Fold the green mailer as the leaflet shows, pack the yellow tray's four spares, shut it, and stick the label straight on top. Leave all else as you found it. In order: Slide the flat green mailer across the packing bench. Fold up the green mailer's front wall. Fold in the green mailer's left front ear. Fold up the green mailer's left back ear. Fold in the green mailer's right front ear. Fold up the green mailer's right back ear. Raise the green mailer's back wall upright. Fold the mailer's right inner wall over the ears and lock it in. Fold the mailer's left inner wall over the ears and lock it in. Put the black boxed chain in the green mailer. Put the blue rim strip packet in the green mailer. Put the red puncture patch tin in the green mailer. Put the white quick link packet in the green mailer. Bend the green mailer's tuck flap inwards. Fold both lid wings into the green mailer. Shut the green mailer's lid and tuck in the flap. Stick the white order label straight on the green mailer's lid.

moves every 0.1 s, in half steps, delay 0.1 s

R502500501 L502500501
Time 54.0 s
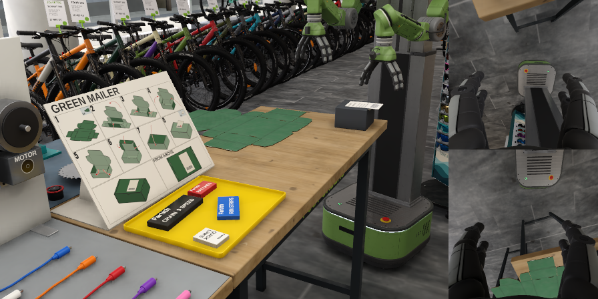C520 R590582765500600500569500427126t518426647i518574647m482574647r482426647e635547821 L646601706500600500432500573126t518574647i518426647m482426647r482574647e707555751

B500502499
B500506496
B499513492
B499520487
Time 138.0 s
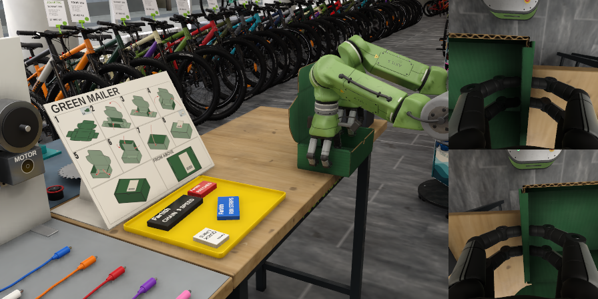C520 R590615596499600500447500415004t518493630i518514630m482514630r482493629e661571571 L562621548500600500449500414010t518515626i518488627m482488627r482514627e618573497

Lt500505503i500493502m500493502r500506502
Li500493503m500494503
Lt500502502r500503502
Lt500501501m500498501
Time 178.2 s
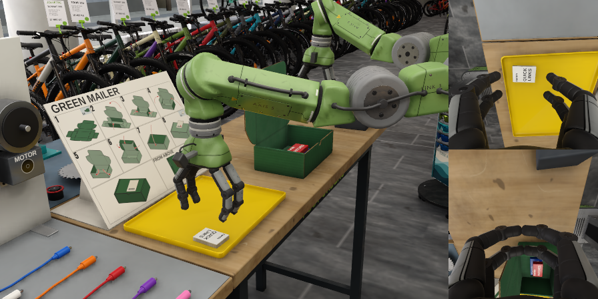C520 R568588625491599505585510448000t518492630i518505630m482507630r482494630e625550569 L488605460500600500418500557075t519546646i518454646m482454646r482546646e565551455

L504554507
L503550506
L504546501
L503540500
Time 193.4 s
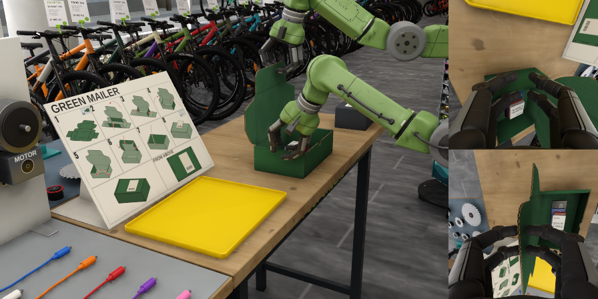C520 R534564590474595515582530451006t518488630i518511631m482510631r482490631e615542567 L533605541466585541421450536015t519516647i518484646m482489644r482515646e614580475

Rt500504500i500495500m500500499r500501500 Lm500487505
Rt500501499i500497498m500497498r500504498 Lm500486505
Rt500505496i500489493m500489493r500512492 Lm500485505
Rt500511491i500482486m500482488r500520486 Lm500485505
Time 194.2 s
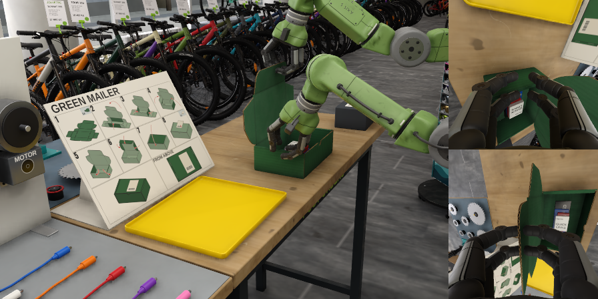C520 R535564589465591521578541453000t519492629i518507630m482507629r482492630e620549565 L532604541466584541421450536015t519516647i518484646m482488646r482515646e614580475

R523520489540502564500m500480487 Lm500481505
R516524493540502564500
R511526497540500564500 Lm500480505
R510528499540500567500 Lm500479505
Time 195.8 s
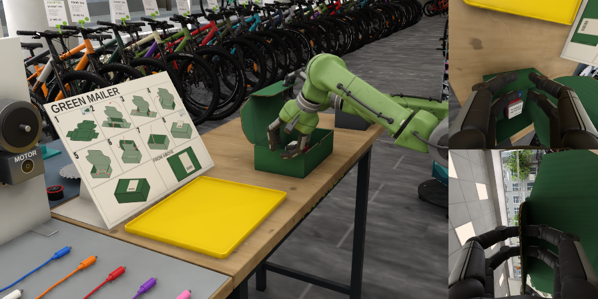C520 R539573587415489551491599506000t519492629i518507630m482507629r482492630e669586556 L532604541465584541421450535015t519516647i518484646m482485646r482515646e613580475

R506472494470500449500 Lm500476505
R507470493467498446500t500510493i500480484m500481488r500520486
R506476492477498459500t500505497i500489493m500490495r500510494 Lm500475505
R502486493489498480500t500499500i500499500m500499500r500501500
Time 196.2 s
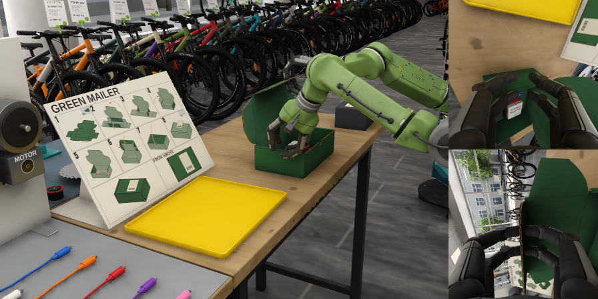C520 R541569586419533549528595483000t519492629i518507630m482507630r482493630e661580556 L532604541465584541421450535015t519516647i518484646m482485646r482515646e613580475

Ri500501500m500501500r500499500 L506514497
Rt500498500i500502500m500502500r500499500
Rt500498500i500502500m500502499r500498499
R501502499t500497500i500503500m500503499r500497499
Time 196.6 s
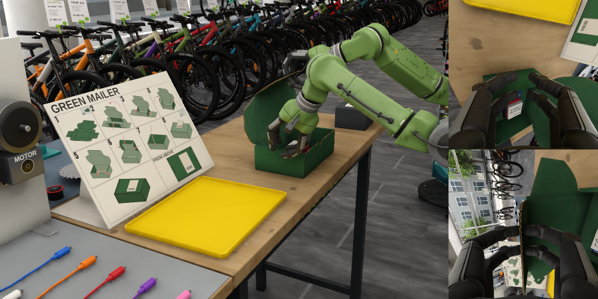C520 R541567586422542547536591478002t519490629i518509631m482509630r482491631e657578556 L532604541465584541421450535015t519516647i518484646m482485646r482515646e613580475

Rt500491501i500510500m500509500r500489499
Ri500510500m500510501r500490500 Lm500474504
hold
hold
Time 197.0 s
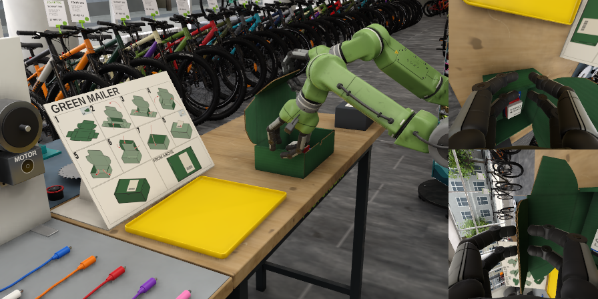C520 R541567586422542547536591479018t519482630i518516631m482516630r482483630e657578556 L532604541465584541421450535015t519516647i518484646m482485646r482515646e613580475

Rt500499500
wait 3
Lm500473505
hold
hold
R500500497
hold
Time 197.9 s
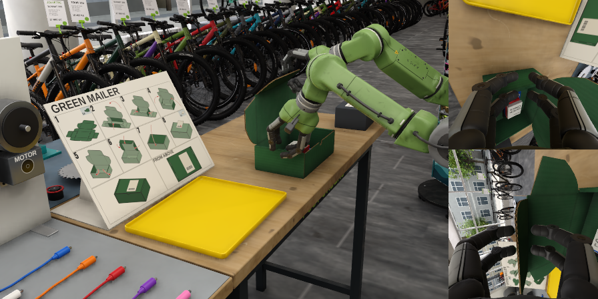C520 R541567586422542547536591479024t519480630i518520631m482520631r482480630e657578556 L532604541465584541421450535015t519516647i518484646m482485647r482515646e613580475

hold
R506496497
R527486485
R554476481497500497500t500502500i500498500m500498500r500502500 Lm500473504
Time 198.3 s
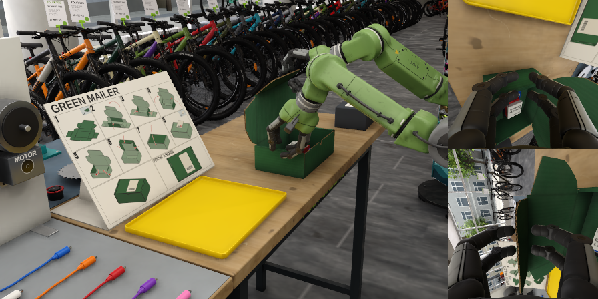C520 R542567585422542547536591479024t519480630i518520631m482520631r482480630e657578556 L532604541465584541421450535015t519516647i518484646m482484647r482515646e613580475

R576480518481500480500i500497499m500497499r500503499
R588490565464498463500i500499500m500499500r500502500 L504512496
R590500594451496450500t500501499i500498499m500498499r500502499 L500492492m500472504
R582508605447494445500t500500501i500501500m500500501r500500501 L492470483t500502500i500498500m500470504r500503500
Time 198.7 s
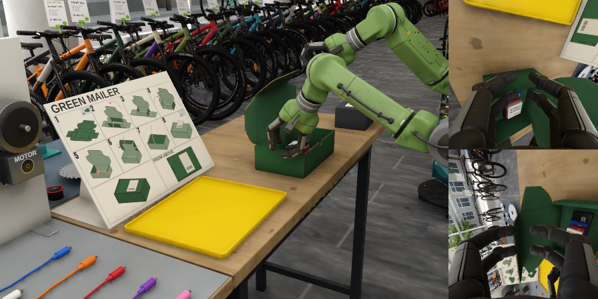C520 R558565592431563537552578464020t519482630i518518630m482518630r482482630e661575557 L532603541465584541421450535015t519516647i518484646m482483647r482515646e613580475

R542526604447494451500t500500501 L471454473496502493500m500476502
R500546600451496458500i500501501 L448446464493502484500m500489500r500502500
R467560593455498465500 L431440461493502479500m500517498
R450566578462498472500 L424440467493502476500m500524497
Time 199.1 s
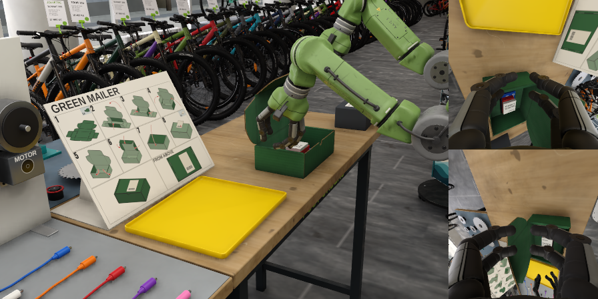C520 R565573612457590505574539445020t519482631i518518631m482518631r482482631e646563571 L525594535472588539418458538019t519518647i518482646m482457650r482518646e605577479

R449560557476498481500 L421438490492502472500m500521497
R457548536487500490500 L423440513491502470500
R477526517494502497500 L440464524493500479500
R496508504 L463492525497500489500m500502499
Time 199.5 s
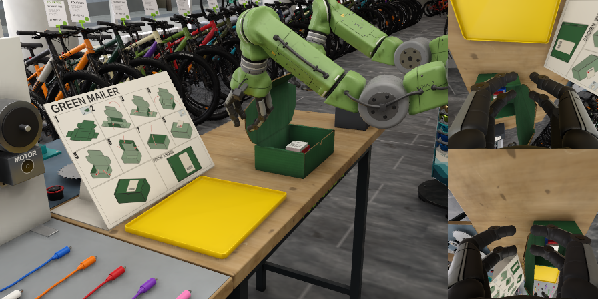C520 R555585623469594488578518441020t519482631i518519631m482518631r482482631e632555586 L508582535492594534412477541019t519518647i518482646m482480647r482518646e580561487

R504500499501500501500 L484504515
L497502506
R503498497
L501502499500500500500
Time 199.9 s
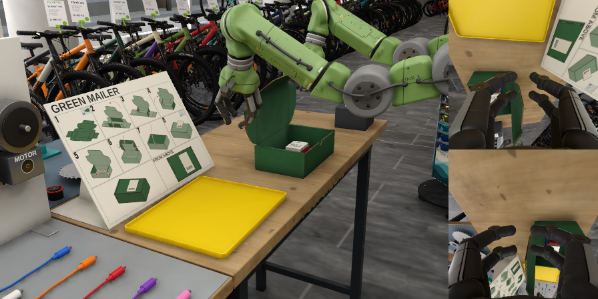C520 R555586623469594489578519441020t519482631i518519631m482518631r482482631e631555586 L504582537495594534411481541019t519518647i518482646m482482647r482518646e572556490

hold
hold
R495500486 L511500514500502500500
R491500473 L521498530501504501500
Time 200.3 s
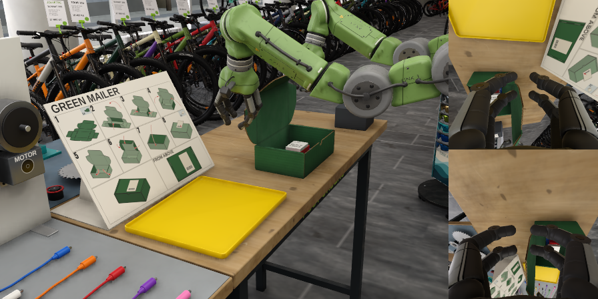C520 R554586623469594489578519440020t519482631i518519631m482518631r482482631e631555586 L504583538495594533411481541019t519518647i518482646m482482647r482518646e572556490

R488500467501498501500 L523498539501506501500
R488500470t500503500i500497500m500497500r500503500 L522498534500506500500t500497500i500502500m500503500r500498500
R492500480t500505500i500495500m500494500r500505500 L514498520t500495500i500505500m500505500r500495500
Rt500505500i500494500r500505500 L506500506t500495500
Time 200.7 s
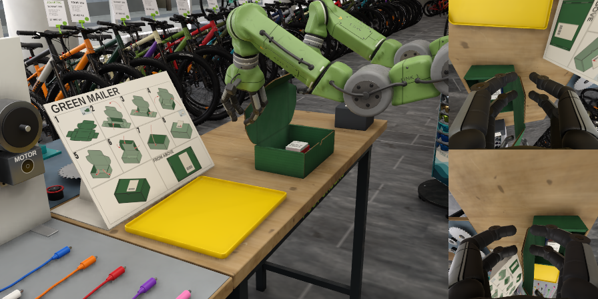C520 R551586617468594489579520441017t519484631i518517631m482516631r482483631e630556583 L509582545496594534413480545017t519516647i518483646m482483647r482517646e574557493

Rt500504500i500494500m500494500r500505500 Lt500495500i500505500m500505500r500495500
Rt500503500i500494500m500494500r500505500 L501498499t500495500i500505500m500505500r500495500
Rt500503500i500494500m500494500r500505500 Lt500495500i500505500m500505500r500495500
Rt500504500i500494500m500494500r500505500 Lt500495500i500505500m500505500r500495500
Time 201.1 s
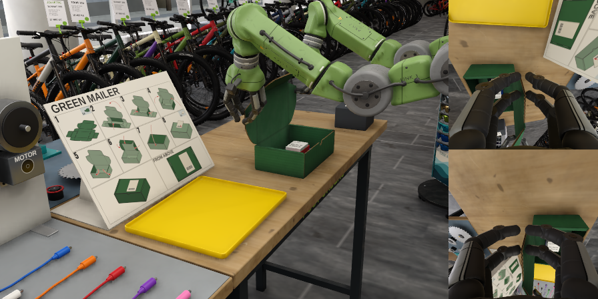C520 R551586616468594489579520441005t519489631i518510631m482509631r482489631e630557583 L508582546496594534413481545004t519509647i518489647m482489647r482511647e574557493

Rt500504499i500495499m500499499r500505499 Lt500495500i500505500m500505500r500495500
R503500497500504500500t500504499r500500499 L504500499500496500500t500499500i500501500m500501500r500499500
R513500490496526499500t500501499i500497498m500496497r500503498 L516500493500474497500t500494496i500509495m500509495r500490495
R522500482493550496500t500501499i500496498m500494497r500504498 L527500488500450494500t500497498i500505497m500505497r500495497
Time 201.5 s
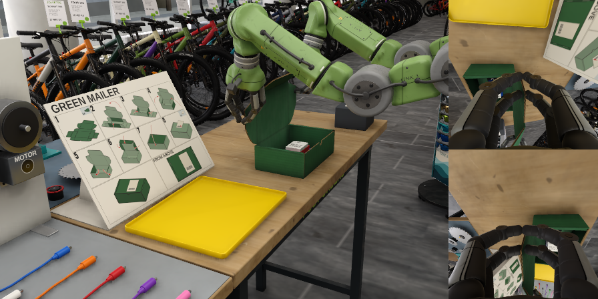C520 R551586616468594490577519439000t519493631i518506631m482509631r482491631e630557583 L509582545495594534411481542000t519506647i518492647m482492647r482509647e574557493

R527498474489566497500r500505498 L537498487502434490500t500496498i500506497m500507497r500493497
R529500469487572498500t500501499i500497498 L541498488504428487500t500498499i500503499m500504499r500495498
R525500468486570500500 L543500495507430485500
R519502465483564503500 L542502501510436485500
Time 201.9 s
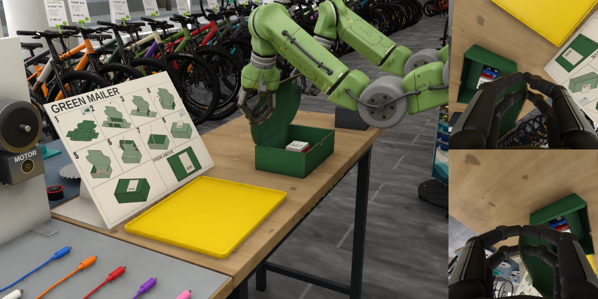C520 R557586611466594498539512409000t519492631i518505630m482508632r482490632e636562577 L516583543486594531401488494000t519506646i518493646m482493646r482510647e582563491

R513502462483560505500m500494497 L542502504510438487500m500503498
R511502459487560507500 L544502508510440490500
R506502458493560507500 L544502514511440495500
R501502458497558508500 L542502518510442502500
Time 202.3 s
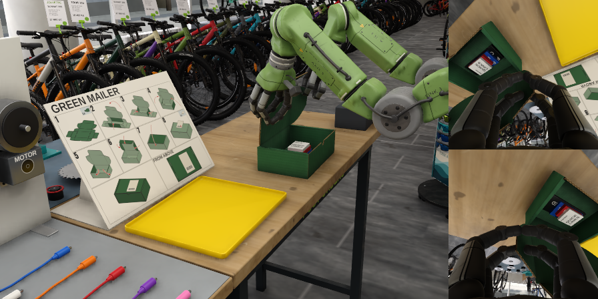C520 R560587604463593505494503400000t519492630i518505630m482507631r482488632e641568572 L524583544479593531414497450000t519506646i518493646m482495645r482513648e589569490

R497502459498556507500 L538502522508444503500
R492502463498552507500 L532502527507448502500
R488502467500548506500 L526502530506452500500
R486502471501546504500 L523502530504454501500
